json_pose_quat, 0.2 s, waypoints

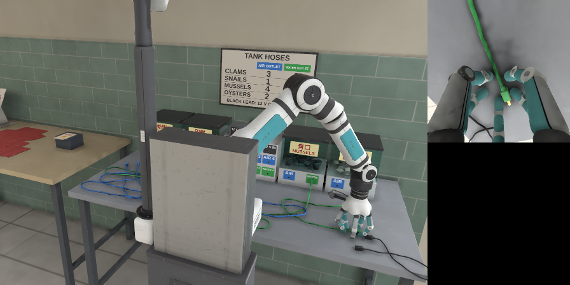R 392 -417 15, 0 0 -100, 33 -95 0, 45, tips 0 -30 146, 29 -9 146, 18 25 146, -18 25 146, -29 -9 146. Base. Camera -824 -307 751, 88 34 -34, 37 -93 2
{"arm": {"position": [0.392, -0.417, 0.015], "rotation": [0.001, 0.986, 0.165, 0.001], "gripper": 0.045, "thumb": [0.000, -0.030, 0.146], "index": [0.029, -0.009, 0.146], "middle": [0.018, 0.025, 0.146], "ring": [-0.018, 0.025, 0.146], "little": [-0.029, -0.009, 0.146]}, "base": [0.000, 0.000, 0.000]}

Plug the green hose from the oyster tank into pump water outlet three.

{"arm": {"position": [0.392, -0.417, 0.014], "rotation": [0.002, 0.986, 0.165, 0.000], "gripper": 0.029, "thumb": [0.000, -0.021, 0.146], "index": [0.019, -0.006, 0.146], "middle": [0.012, 0.018, 0.146], "ring": [-0.012, 0.018, 0.146], "little": [-0.020, -0.007, 0.146]}}
